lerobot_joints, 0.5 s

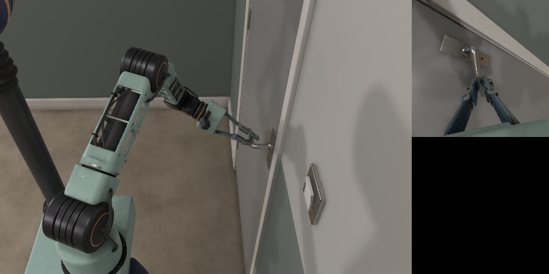R joints -67 59 6 87 -81 72 15, 447 444 977, 87 -27 -42, -50 -50 -70, 14. Torso joints 435. Camera 281 -420 1896, 1 69 -72, 100 -2 0
{"j1.pos": -67.1, "j2.pos": 59.1, "j3.pos": 6.1, "j4.pos": 87.4, "j5.pos": -80.5, "j6.pos": 72.4, "j7.pos": 15.1, "grip.pos": 10, "t1.pos": 435.1}

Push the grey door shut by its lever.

{"j1.pos": -65.1, "j2.pos": 50.2, "j3.pos": 6.5, "j4.pos": 96.4, "j5.pos": -85.2, "j6.pos": 62.0, "j7.pos": 33.2, "grip.pos": 1, "t1.pos": 434.8}
